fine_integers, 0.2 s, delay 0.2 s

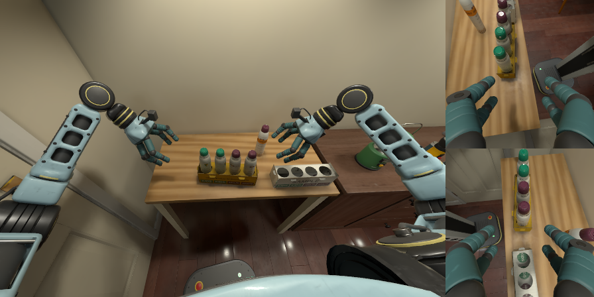R 426 -285 240, 15 55 -82, 97 -26 0, 75, tips 19 -46 131, 19 46 131, -19 46 131, -19 -46 132. L 491 97 243, -18 -54 -82, -95 30 0, 76, tips 19 46 131, 19 -46 132, -19 -46 131, -19 46 131. Base. Head -12 48. Camera 131 -17 617, 65 -14 -75, -21 -98 0
42579,-28497,24046,-21363,-16338,-6719,7545,1856,-4571,13096,1857,4594,13113,-1857,4581,13106,-1857,-4563,13151,49110,9676,24349,15430,-21011,4806,7558,1856,4563,13140,1857,-4615,13150,-1857,-4553,13131,-1857,4595,13137,0,0,0,-2095,8382

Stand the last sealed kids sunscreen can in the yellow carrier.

done
